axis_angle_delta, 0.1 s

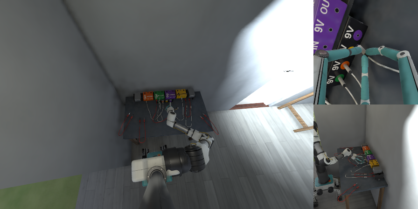R 613 -259 39, 74 -15 -66, -64 13 -76, 9, tips 0 -17 199, 7 2 197, -8 2 196. Base. Camera 40 -18 1188, 47 -7 -88, -15 -99 0

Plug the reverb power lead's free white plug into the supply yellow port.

position: 0.9 2.4 -0.7; rotation: -0.02 -0.18 0.98 6.8; gripper: 0.0; index: -1.0 -0.1 -0.4; middle: 1.0 -0.1 -0.3
base: 0.0 0.0 0.0
